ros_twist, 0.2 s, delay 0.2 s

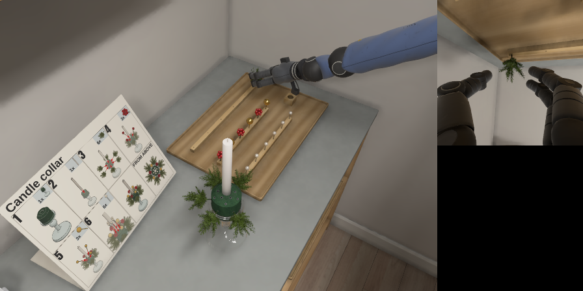R 823 -870 88, 78 -31 -55, 37 93 1, 72, tips 0 -48 177, 15 46 178, -15 46 178. Base. Camera 370 175 898, 36 -58 -73, -85 -53 0

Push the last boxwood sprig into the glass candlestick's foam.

twist: {linear: {x: 0.048, y: -0.018, z: -0.039}, angular: {x: 0.00, y: 0.00, z: 0.00}}
gripper: {position: 0.073}
thumb: {thumb_x: 0.000, thumb_y: 0.000, thumb_z: 0.000}
index: {index_x: 0.000, index_y: 0.000, index_z: 0.000}
middle: {middle_x: 0.000, middle_y: 0.000, middle_z: 0.000}
cmd_vel: {linear: {x: 0.000, y: 0.000}, angular: {z: 0.00}}
